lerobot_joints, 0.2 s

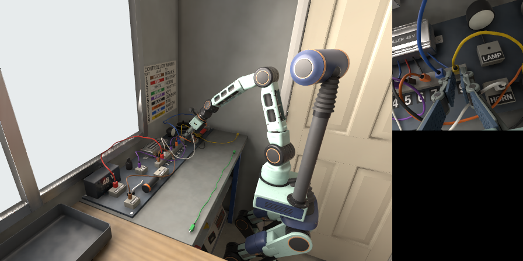R joints 29 16 13 115 26 17 -41, 592 -128 73, 59 1 -81, 1 -100 0, 12. Torso joints 230. Base. Camera 47 1017 678, 35 -85 -40, -92 -39 3
{"j1.pos": 29.2, "j2.pos": 16.3, "j3.pos": 12.8, "j4.pos": 114.9, "j5.pos": 26.0, "j6.pos": 16.6, "j7.pos": -41.3, "grip.pos": 8, "t1.pos": 230.4, "forward.pos": 0.0, "left.pos": 0.0, "turn_left.pos": 0.0}

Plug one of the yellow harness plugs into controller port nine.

{"j1.pos": 29.1, "j2.pos": 17.7, "j3.pos": 12.8, "j4.pos": 114.9, "j5.pos": 25.9, "j6.pos": 15.6, "j7.pos": -41.5, "grip.pos": 0, "t1.pos": 230.0, "forward.pos": 0.2, "left.pos": 0.0, "turn_left.pos": 0.0}
